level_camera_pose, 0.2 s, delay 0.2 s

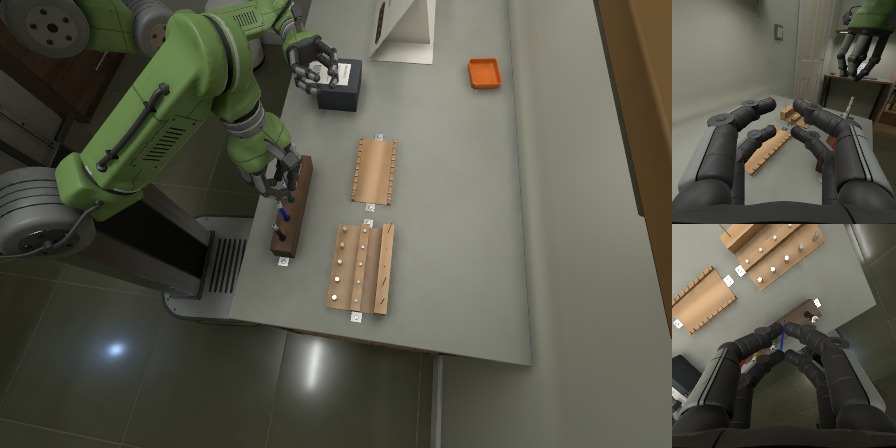R -124 499 280, 12 99 -9, -66 1 -75, 0, tips 18 -8 147, 18 7 147, -18 7 146, -18 -7 147. L -53 527 551, 44 0 -90, -90 0 -44, 18, tips 18 17 147, 18 -17 147, -18 -17 147, -18 17 146. Base. Camera 716, -4 93 37, 100 5 0
R469625320512599491434501425000t500500500i500500500m500500500r500500500 L487632388544500410410500456018t500500500i500500500m500500500r500500500 B500500500

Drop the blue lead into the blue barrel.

R460626323510599491434500425001t500502499i500497499m500498499r500502499 L487632388544500410410500456017
